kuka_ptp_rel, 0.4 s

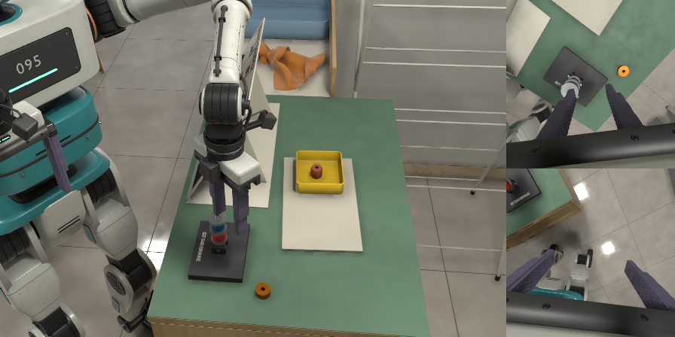R joints 105 43 -75 121 -67 106 -98, 337 -158 278, 0 0 -100, 0 -100 0, 128. L joints 113 22 -121 84 115 -72 133, 512 123 146, -1 0 -100, 99 -16 0, 55. Torso joints 397. Base. Camera 1024 -371 892, -50 55 -66, 75 66 -2

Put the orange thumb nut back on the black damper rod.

R: PTP_REL {A1 -0.08, A2 0.01, A3 -0.06, A4 0.15, A5 -0.10, A6 -0.10, A7 0.08}
L: PTP_REL {A1 -11.76, A2 -10.24, A3 0.67, A4 -25.45, A5 0.25, A6 -1.09, A7 -12.08}
SET_torso({t1 1.1})
